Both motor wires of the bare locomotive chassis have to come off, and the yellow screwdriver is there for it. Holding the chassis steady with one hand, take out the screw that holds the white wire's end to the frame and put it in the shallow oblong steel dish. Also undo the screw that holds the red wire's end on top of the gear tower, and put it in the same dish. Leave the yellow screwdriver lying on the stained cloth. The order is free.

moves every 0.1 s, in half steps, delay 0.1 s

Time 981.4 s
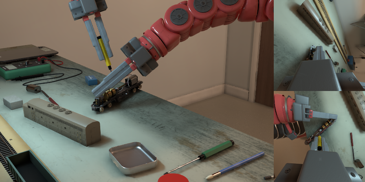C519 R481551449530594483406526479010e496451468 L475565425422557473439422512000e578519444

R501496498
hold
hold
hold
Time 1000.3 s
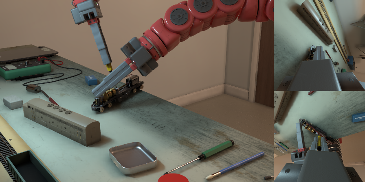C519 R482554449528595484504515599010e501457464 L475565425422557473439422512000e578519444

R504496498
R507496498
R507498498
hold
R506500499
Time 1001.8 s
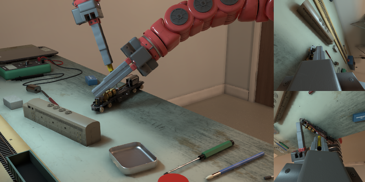C519 R482554448528595484504515599010e501456464 L475565425422557473439422512000e578519444

R503500500
hold
R504500498
hold
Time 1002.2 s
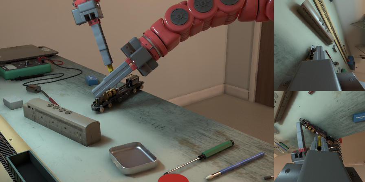C519 R482554448528595484504515599010e501457464 L475565425422557473439422512000e578519444

hold
R503498500
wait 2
R502496501
R500492503
R500494503
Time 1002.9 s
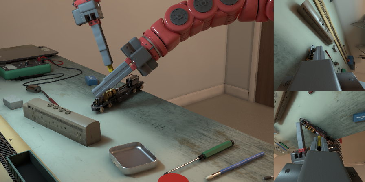C519 R483554448528595484504515599010e501457464 L475565425422557473439422512000e578519444

R502496501
R504500501
R504500498
R504500498
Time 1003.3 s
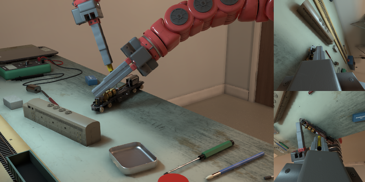C519 R483554448528595484504515599010e501456464 L475565425422557473439422512000e578519444

hold
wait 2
R502494501
R500492500
hold
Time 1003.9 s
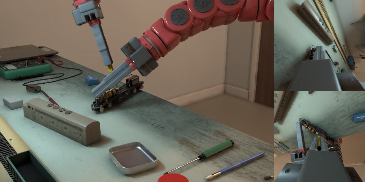C519 R483554448528595484504515599010e501457464 L475565425422557473439422512000e578519444

R503498500
hold
hold
R503500500
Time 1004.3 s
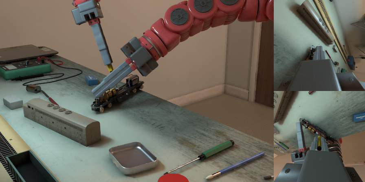C519 R483554448528595484504515599010e501456464 L475565425422557473439422512000e578519444

hold
hold
hold
R503494500
R501492498
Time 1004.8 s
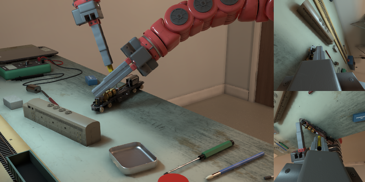C519 R483554448528595484504515599010e501457464 L475565425422557473439422512000e578519444

hold
R503496500
R503500500
hold
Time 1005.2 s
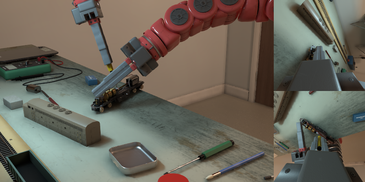C519 R482554448528595484504515599010e501456464 L475565425422557473439422512000e578519444

R504500498
R504500498
hold
hold
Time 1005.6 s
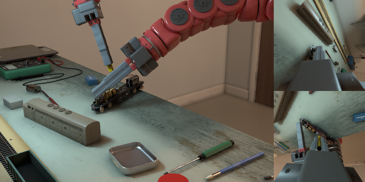C519 R483554448528595484504515599010e501457464 L475565425422557473439422512000e578519444

hold
hold
hold
hold
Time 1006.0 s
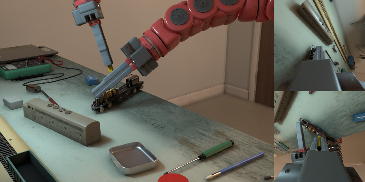C519 R483554448528595484504515599010e502457463 L475565425422557473439422512000e578519444

R502494501
R500492503
hold
R502496501
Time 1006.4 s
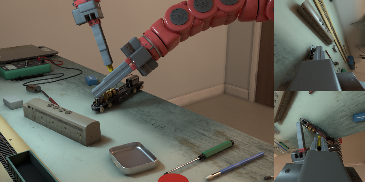C519 R483554448528595484504515599010e501456464 L475565425422557473439422512000e578519444

hold
R503500500
hold
R503500500
hold
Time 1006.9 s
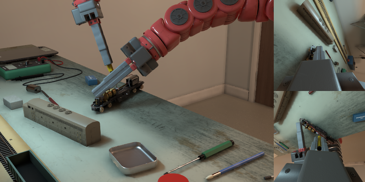C519 R482554448528595484504515599010e501457464 L475565425422557473439422512000e578519444

hold
hold
R504498498
hold
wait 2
